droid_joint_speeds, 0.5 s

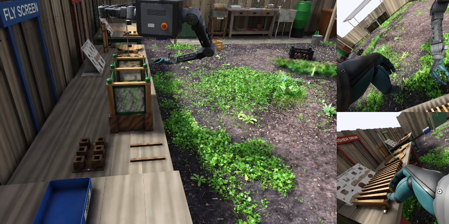R joints 27 29 -88 96 47 3 59, 273 143 805, -40 84 -37, 90 43 1, 17, tips 15 31 124, 24 63 126, 6 63 125, -10 40 66. L joints 80 78 -72 124 102 -61 -16, 439 229 1117, 0 0 -100, -49 87 -1, 44, tips 15 -17 124, 24 -76 125, 6 -77 126, -10 -40 66. Torso joints 399. Base. Camera -1870 -618 1481, 85 24 -47, 28 -96 2

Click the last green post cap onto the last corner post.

[-0.02, -0.32, -0.20, -0.48, -0.04, 0.32, 0.08, 0.82, 0.000, 0.000, 0.000, 0.000, 0.000, 0.000, 0.000, 0.000, 0.000, 0.000, 0.000, 0.000, 0.00, 0.00, 0.00, 0.00, 0.00, 0.00, 0.00, 0.54, 0.000, 0.000, 0.000, 0.000, 0.000, 0.000, 0.000, 0.000, 0.000, 0.000, 0.000, 0.000, 0.000, 0.000, 0.000, 0.000]
